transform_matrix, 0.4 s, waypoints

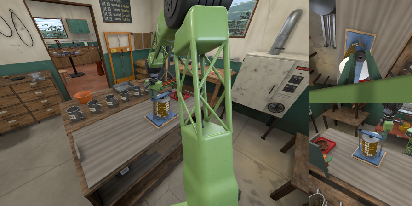R 741 60 253, 0 0 -100, 55 84 0, 27. Base. Head -10 33. Camera 28 179 681, 83 -15 -55, -18 -98 0
matrix: -0.836 0.549 0.004 0.741 0.549 0.836 -0.003 0.060 -0.005 0.000 -1.000 0.253; gripper: 0.027
base: 0.000 0.000 0.000
head: -0.176 0.576

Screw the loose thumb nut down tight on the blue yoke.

matrix: -0.339 0.941 0.002 0.740 0.941 0.339 -0.004 0.059 -0.004 0.000 -1.000 0.253; gripper: 0.000
